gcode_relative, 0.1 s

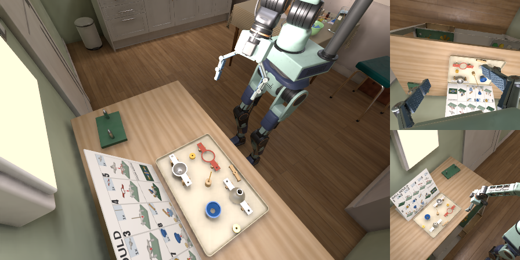R 465 200 261, 33 12 -94, -51 86 -7, 138. Base. Camera 804 611 695, -25 -54 -80, -92 39 3

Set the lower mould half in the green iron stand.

G91 G1 X4.4 Y1.1 Z0.8 A1.3 B-0.4 C-1.9 S138.0
